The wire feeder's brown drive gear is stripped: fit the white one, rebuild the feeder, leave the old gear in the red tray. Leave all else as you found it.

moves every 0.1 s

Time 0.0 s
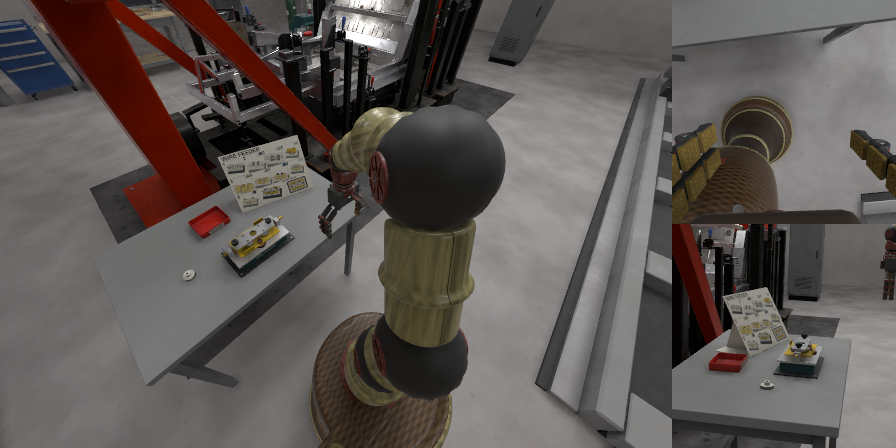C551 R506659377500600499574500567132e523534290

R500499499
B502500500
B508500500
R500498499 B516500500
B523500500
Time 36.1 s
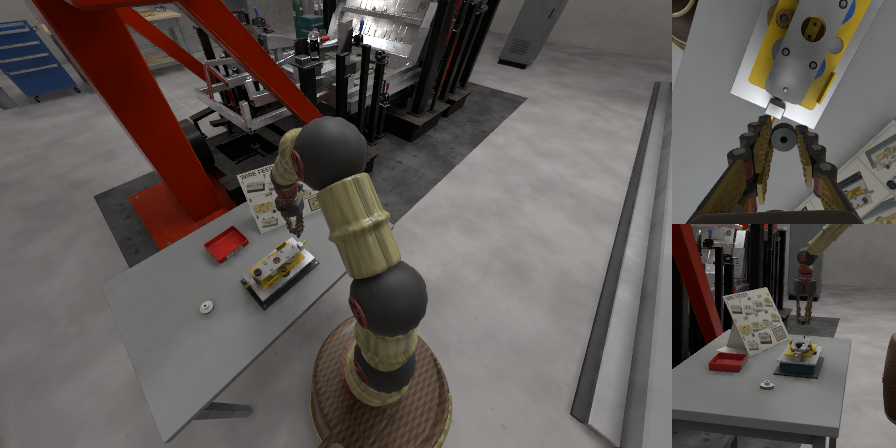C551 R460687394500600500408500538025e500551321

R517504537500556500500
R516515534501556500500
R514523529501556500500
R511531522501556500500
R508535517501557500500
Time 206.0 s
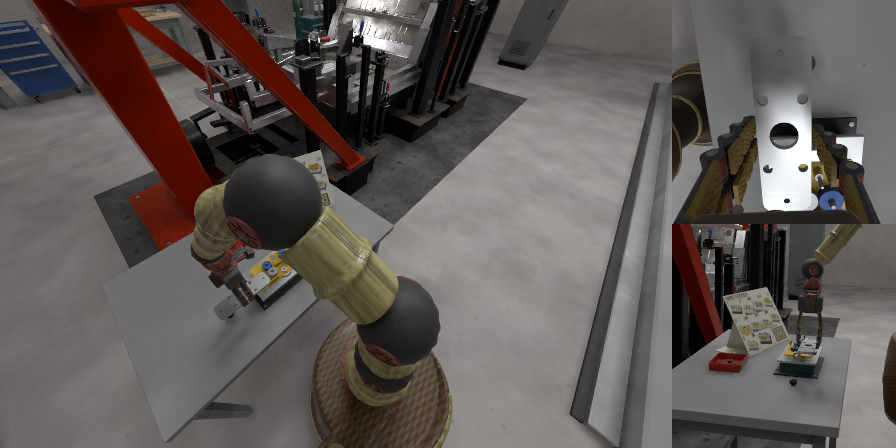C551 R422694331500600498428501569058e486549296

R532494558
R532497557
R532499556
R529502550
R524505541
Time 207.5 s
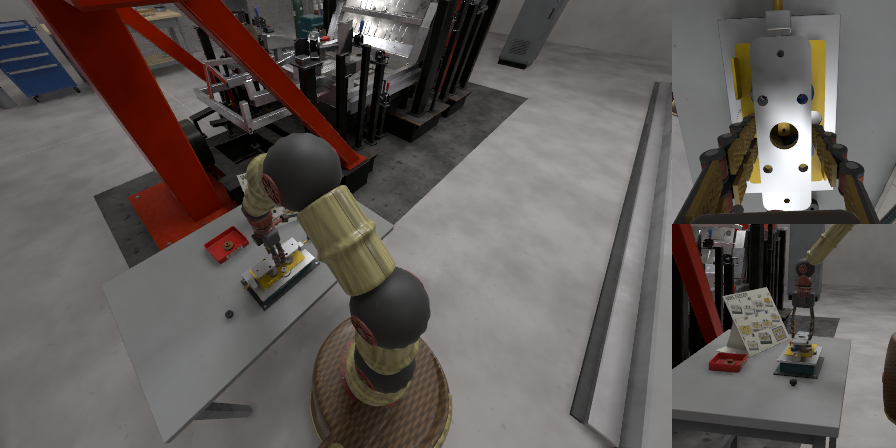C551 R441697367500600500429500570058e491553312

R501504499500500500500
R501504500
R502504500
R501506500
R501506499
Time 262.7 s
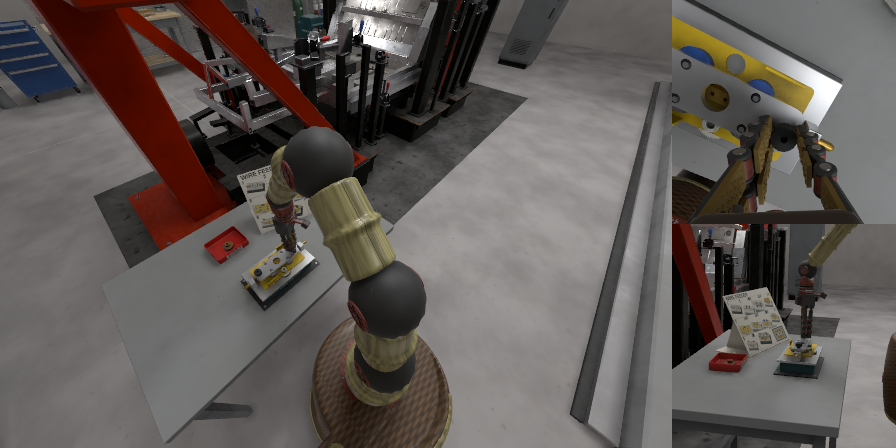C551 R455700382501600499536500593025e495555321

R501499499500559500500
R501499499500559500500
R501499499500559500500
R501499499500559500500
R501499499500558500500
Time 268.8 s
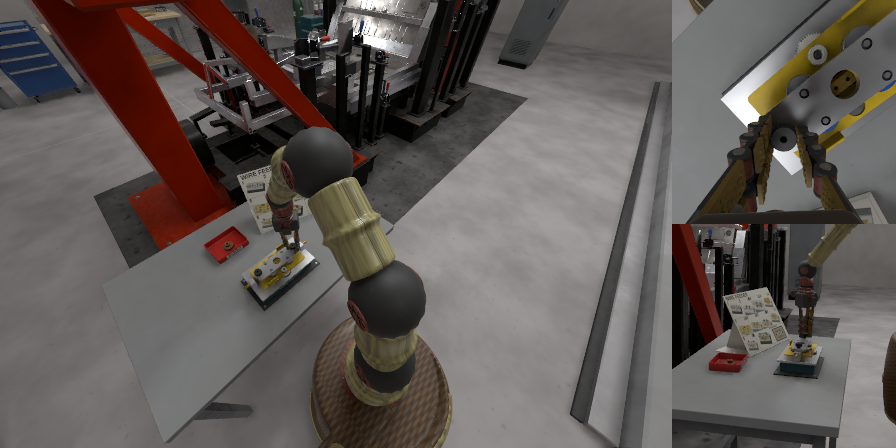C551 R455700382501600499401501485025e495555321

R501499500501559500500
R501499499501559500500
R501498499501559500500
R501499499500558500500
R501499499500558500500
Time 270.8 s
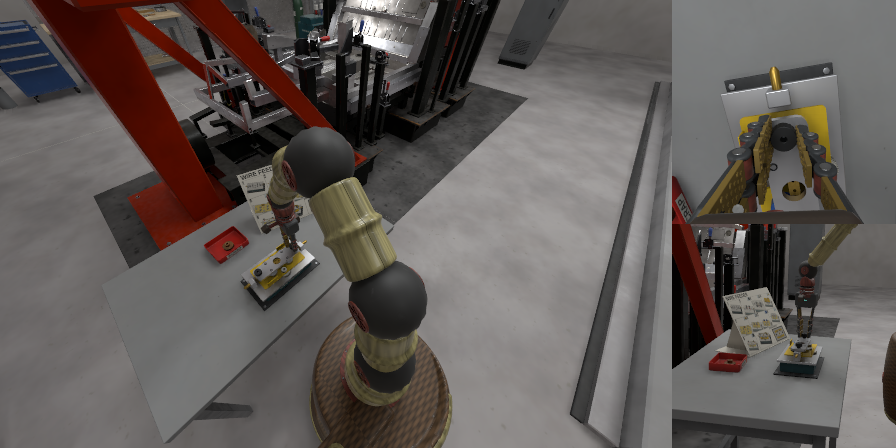C551 R456700382500600499554500416025e496555321

R501498500500558499500
R501498500500559499500
R501498500500559499500
R501498500500559500500
R501498500500555500515
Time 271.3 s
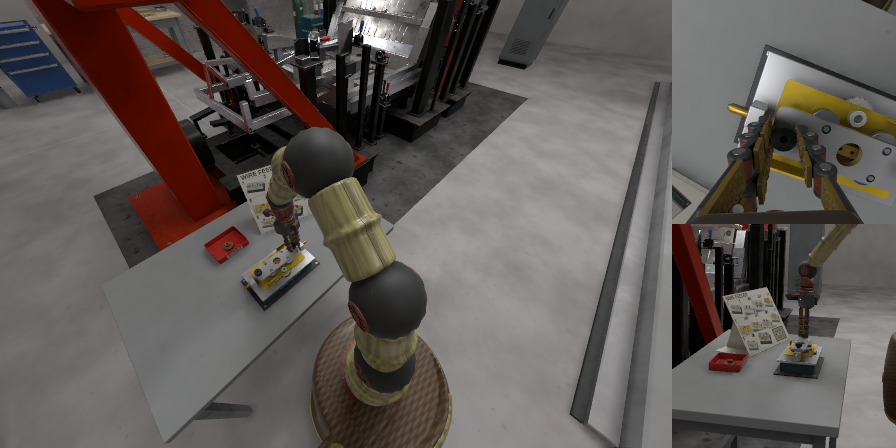C551 R456700382501600499455500411025e495555321

R501498500500536500511
hold
hold
R501499499500500500500
hold
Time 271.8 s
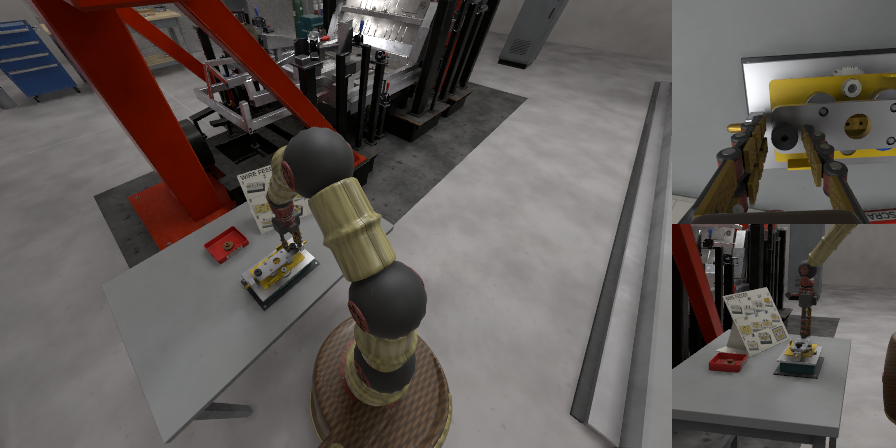C551 R456700382501600499429500430037e495555321

R501499499500496500500
R501498499500476500500
R501498499500455500500
R501498499500444500500
R501499499500442500500
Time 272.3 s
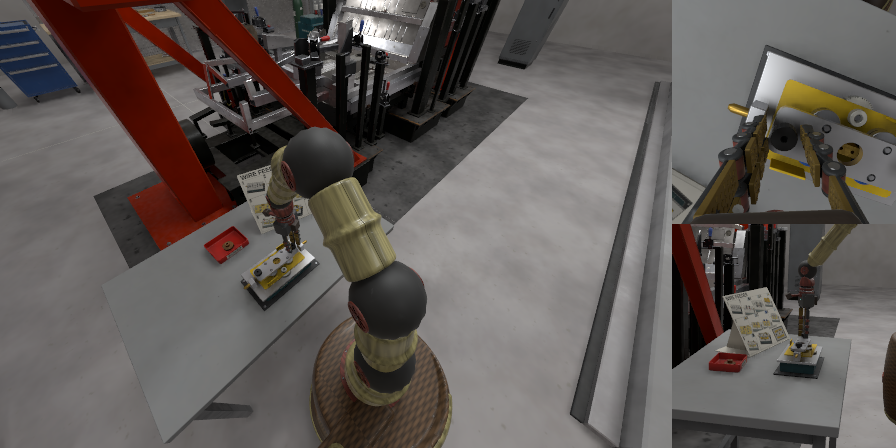C551 R456700382501600500474500404036e495555321

R501499499499441500500
R501499500499441500500
R501498500500441501500
R501498499500442501500
R501498499500442500500
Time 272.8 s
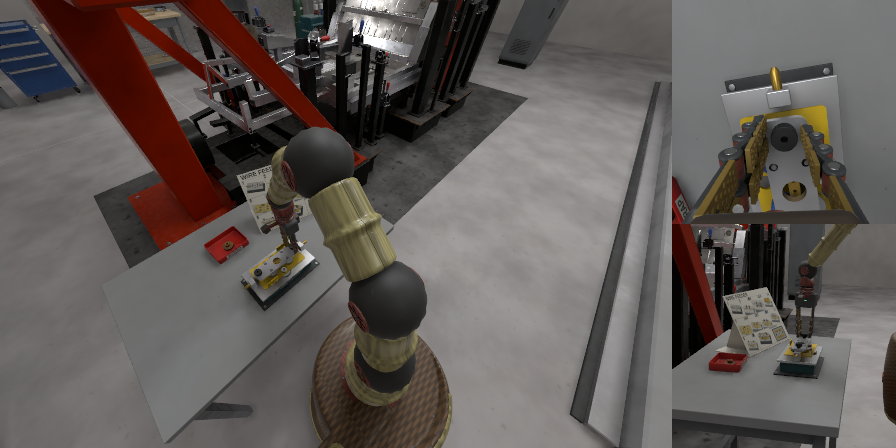C551 R456700382500600499570499429036e495555321

R501498500500441500500
R501499500500441500500
R501499499500441500500
R501499499500442500500
R501498499500442500500
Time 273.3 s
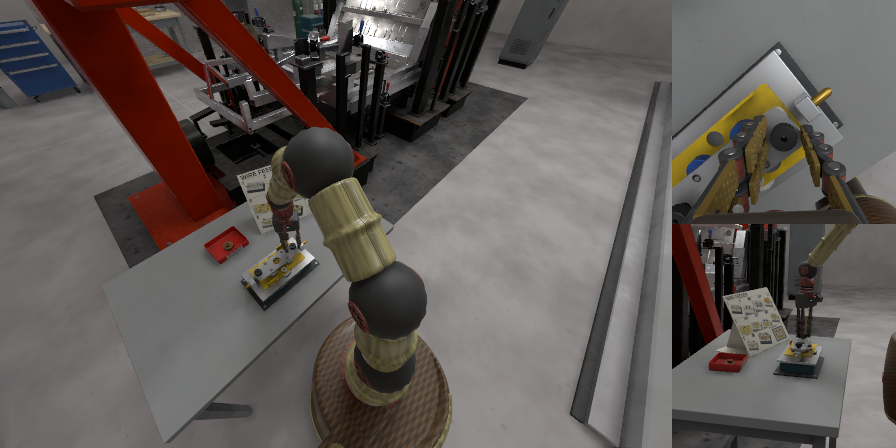C551 R456700382501600500597500525036e495555321

R501498500499441500500
R501498500499441500500
R500499500500441500500
R501499499500442500500
R501498498500442500500
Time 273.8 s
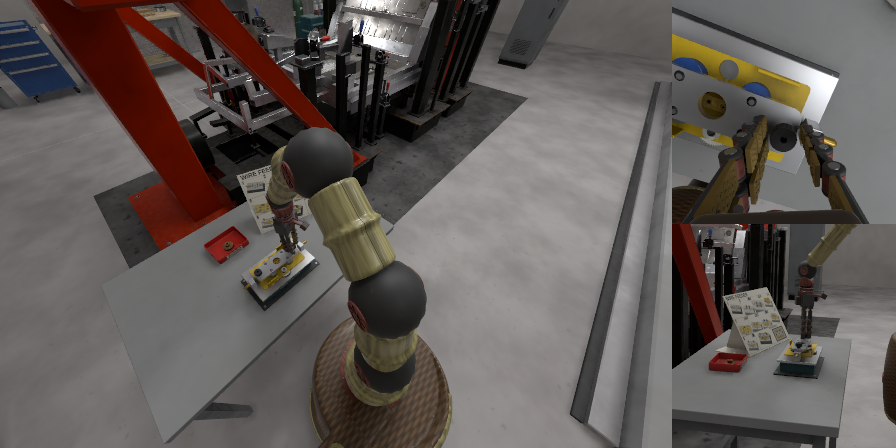C551 R456700382501600499536500593036e495555321

R501498499500441501500
R501499500500441501500
R501499500500441500500
R500498500500441500500
R500498499500441500500
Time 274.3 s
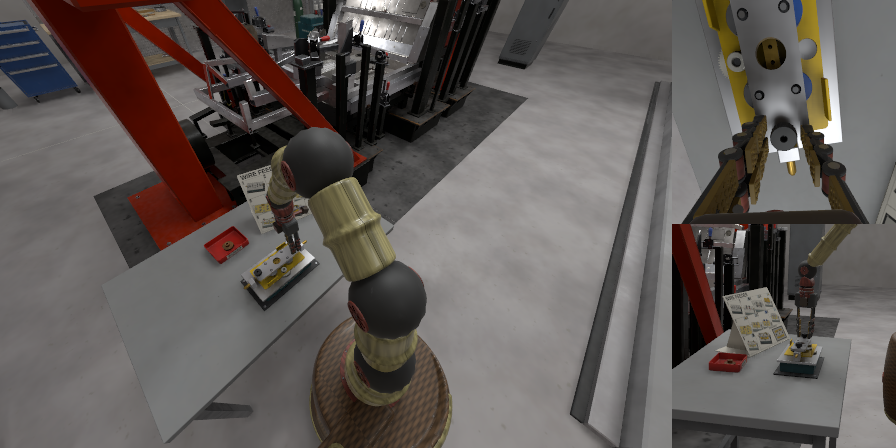C551 R456700382501600499430501571036e495555321

R501498499500442500500
R501499499500442500482
R501498499500441501500
R501499499500445501500
R501498500500465500500
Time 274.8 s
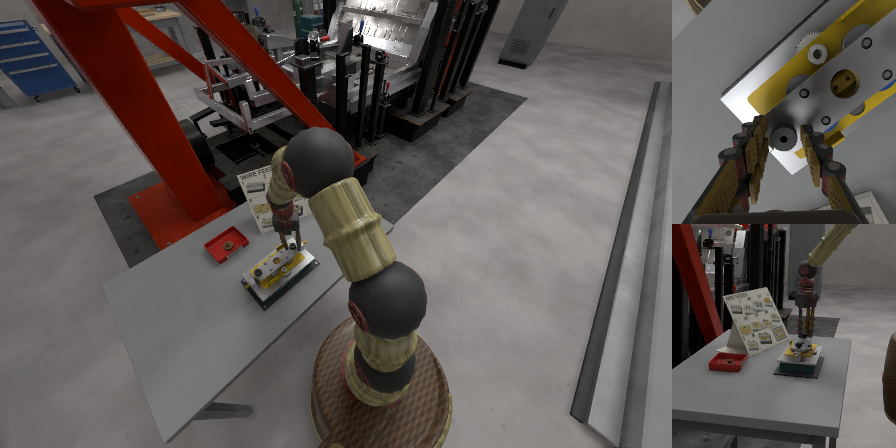C551 R456700382500600500403500476036e495555321

R501498500500486500500
hold
R501499499
hold
hold
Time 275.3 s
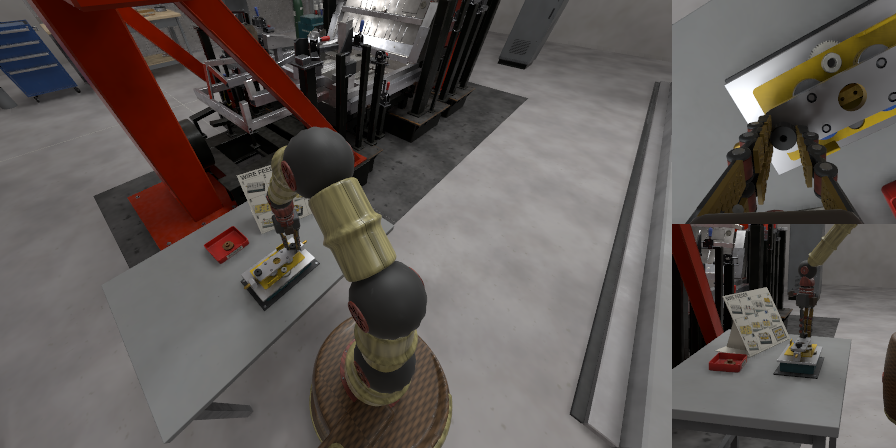C551 R455700382500600500407500464026e495555321

R502499499500523500492
R502499499500547500500
R502499499500558500500
R501499499500559500500
R501499499500559500500
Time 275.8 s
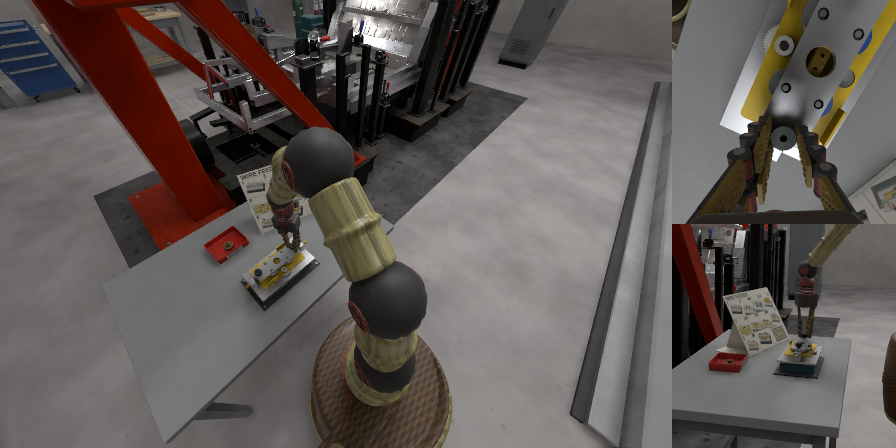C551 R456700382500600500407500536025e496555321

R501499499500559500500
R501499499500559500500
R501499499500559500500
R501499499500558500500
R500499499500558500500
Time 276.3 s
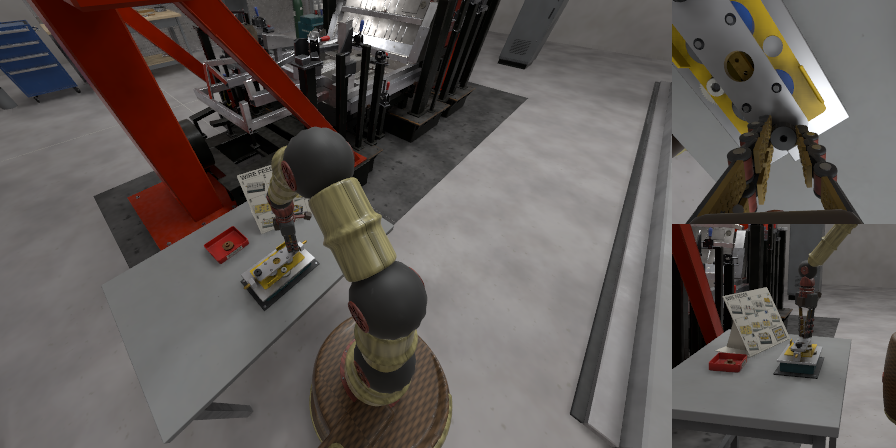C551 R456700382500600500484500599025e495555321

R500499499500559500500
R500499499500559500500
R500499499500559500500
R500499500500559500500
R500499500500559500500
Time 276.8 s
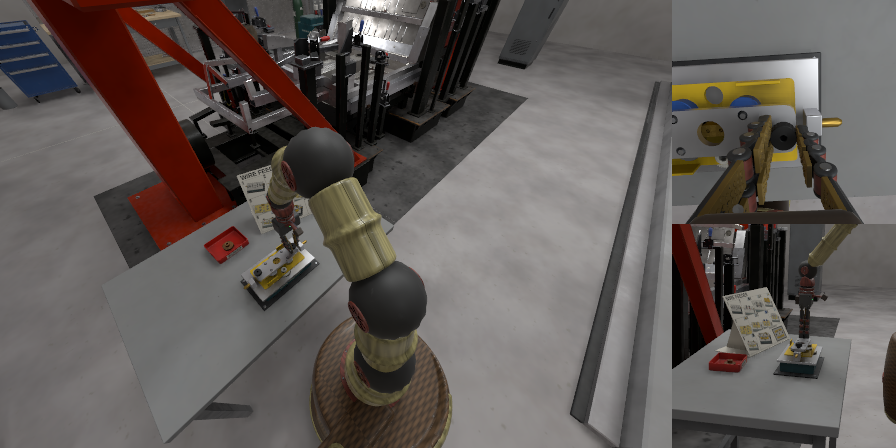C551 R456700382500600499578500563025e495555321

R500499500500559500500
R500499500500559500500
R500499500500558500500
R500499500500558499500
R501499500500559499500
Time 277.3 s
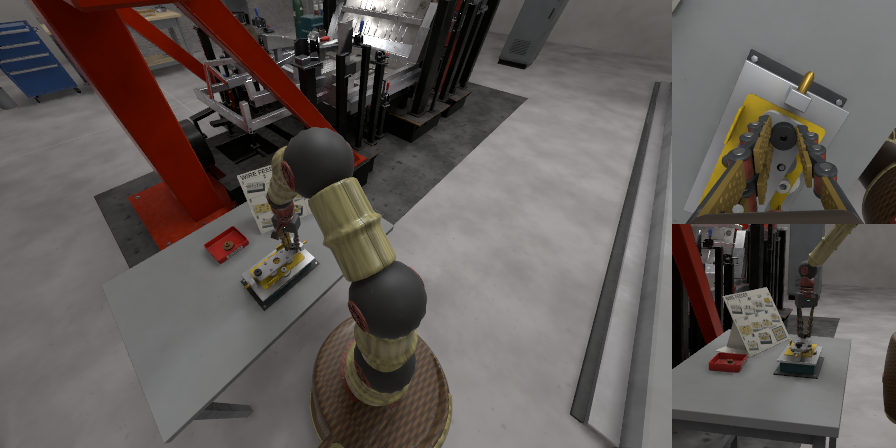C551 R455700382500600499597500474025e495555321

R501499500501559499500
R501499500501559499500
R501499500500559500500
R501499500500559500500
R502499500500558500500
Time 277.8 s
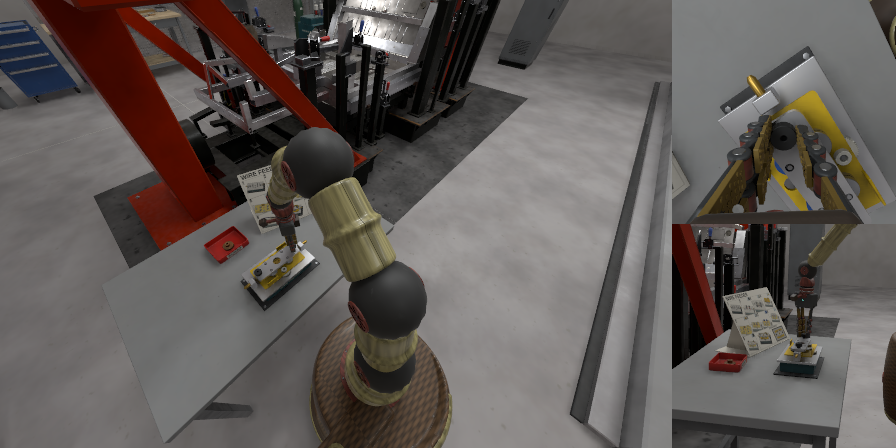C551 R455700382500600499515499401025e495555321

R502499500500558500500
R502499500500559499500
R502498500500555499514
R502498499500536500511
hold
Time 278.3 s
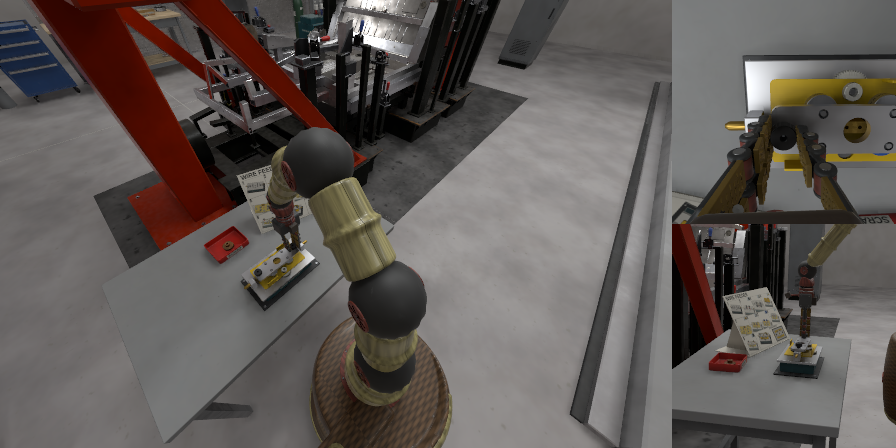C551 R456700382500600499430500428025e496555321

hold
R501498500
hold
R500499500500496499500
R501499499500477500500
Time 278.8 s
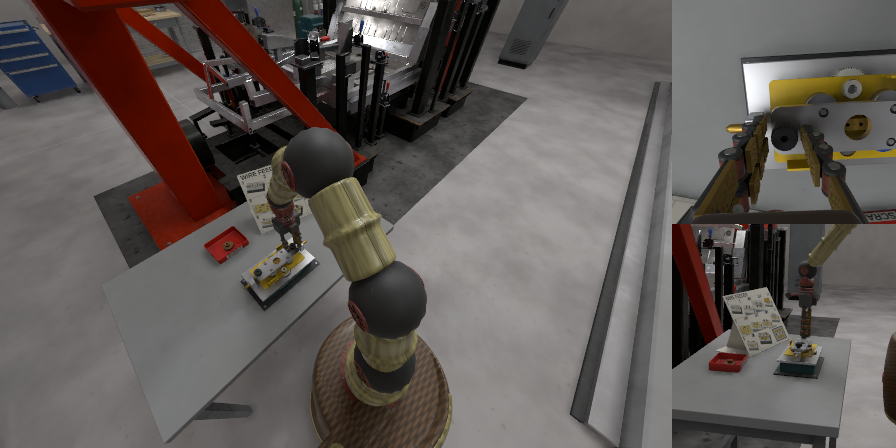C551 R456700382501600499430500428036e495556321

R501498499500456500500
R501498499500444500500
R501498499500441500500
R501499499500441501500
R501499500500441501500
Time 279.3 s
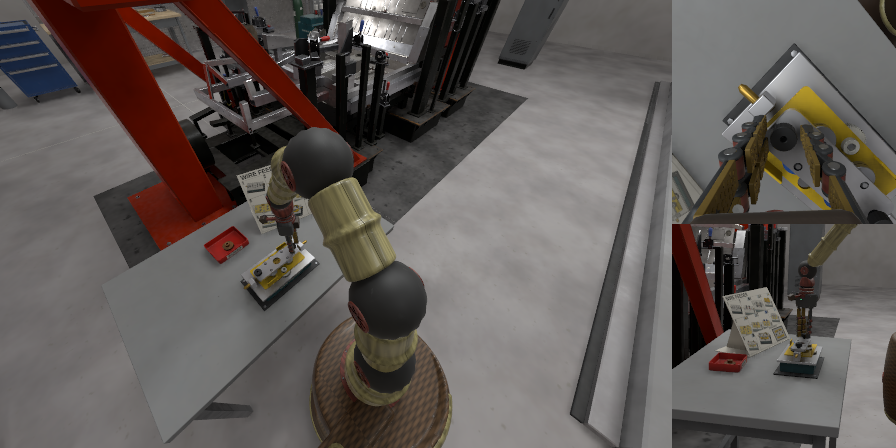C551 R456701382501600500515499401036e495555321

R501498500500442500500
R501498499500442500500
R501498499499441500500
R501499499499441500500
R501499500500441500500
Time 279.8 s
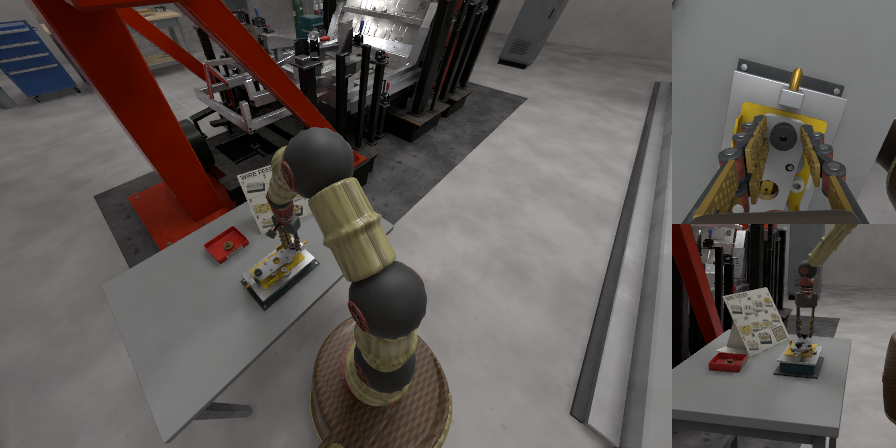C551 R456700382501600499589499454036e495555321

R501499500500441500500
R501498499500442500500
R500498499500442500500
R501498499500441500500
R501499500500441500482
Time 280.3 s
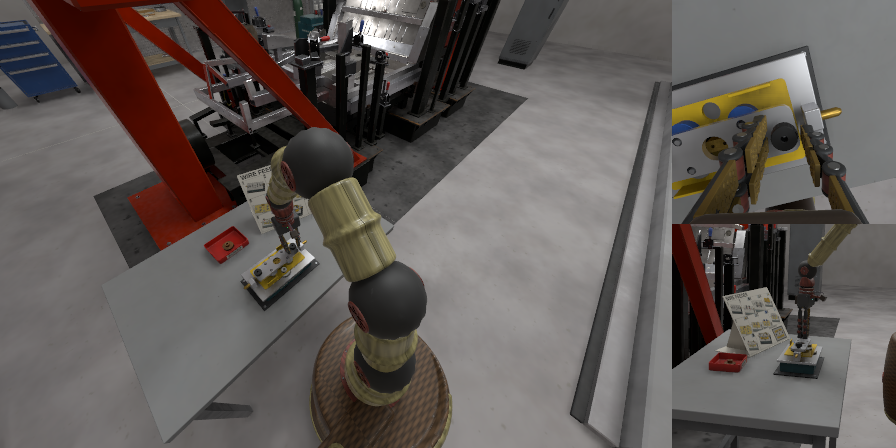C551 R456700382501600500584499554036e495555321

R501499500499441500500
R501499500499445500500
R501498500500465501500
R501498499500486501500
hold
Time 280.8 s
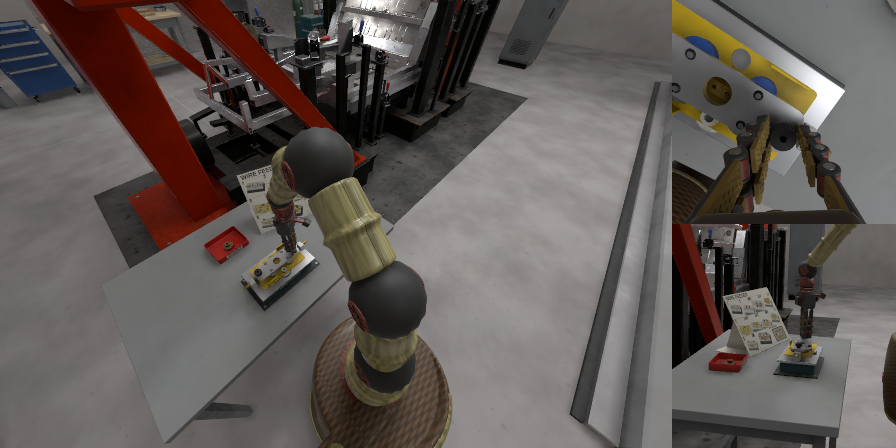C551 R456700382500600499516501599027e495555321

hold
hold
R501498499500501500491
hold
R501498499500500500500
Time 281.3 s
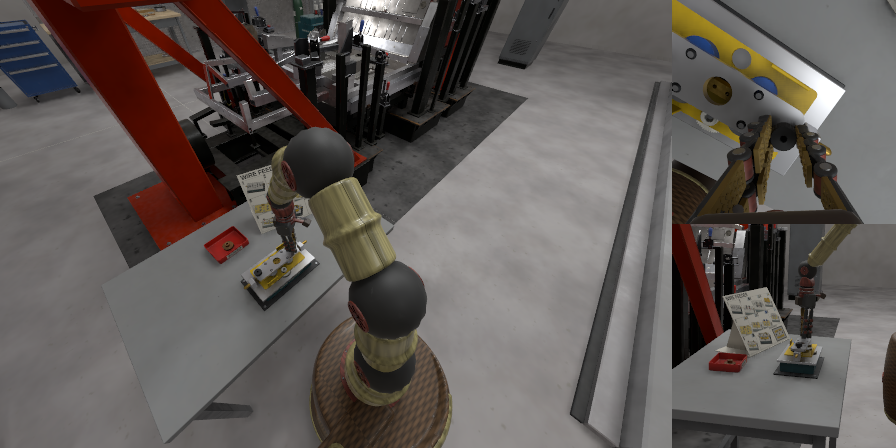C551 R456700382500600499516501599025e495555321

hold
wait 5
R502498499500523500500
R502498499500546500500
R501498499500558500500
R501498499500559499500
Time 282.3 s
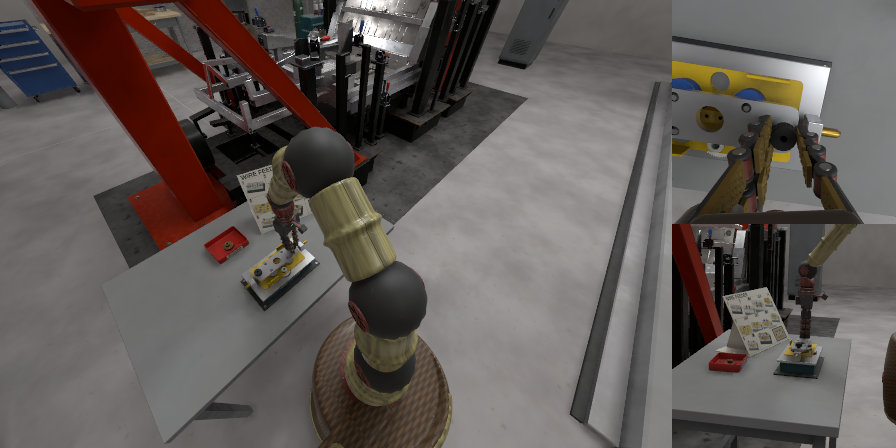C551 R456701382500600499563501578025e496555321

R501498499500559499500
R501498499500559499500
R501498500501559499500
R501498500501559499500
R501498500500559499500
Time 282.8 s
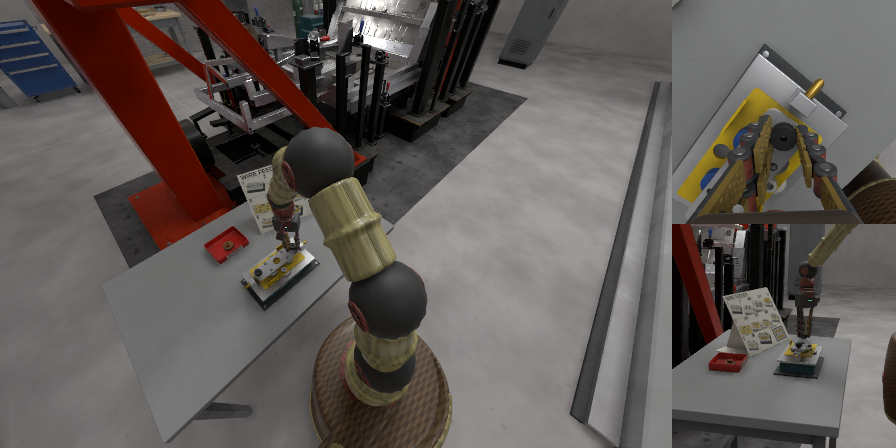C551 R456701382500600499599500484025e496555321

R501498500500557499500
R502498500500551499500
R502498500500545499500
R502498500500542499500
R502498500500542499500
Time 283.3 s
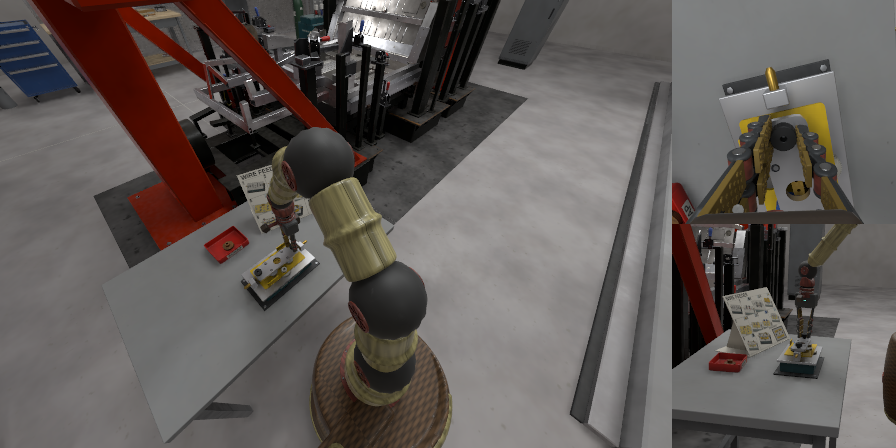C551 R456701382500600499557499418025e496555321

R502498500500542500500
R502498500500540500500
R502498500500526499500
R502498500500512499500
hold
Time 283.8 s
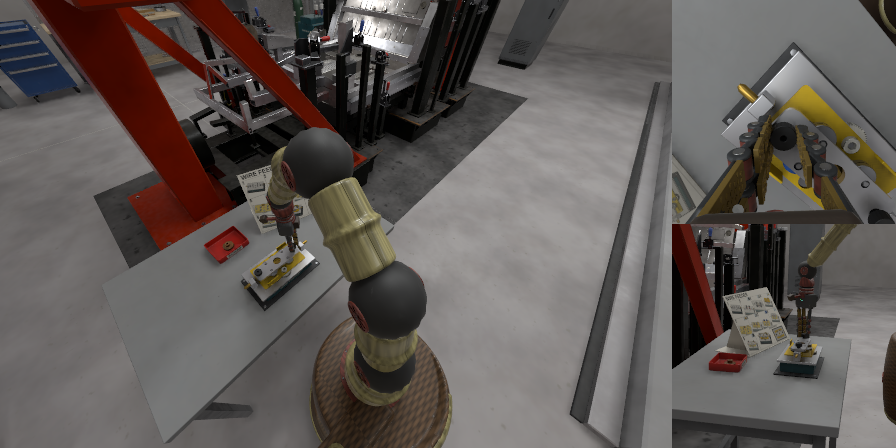C551 R456701382501600499503499400025e496555321

hold
R503498500500501500514
hold
hold
hold
hold
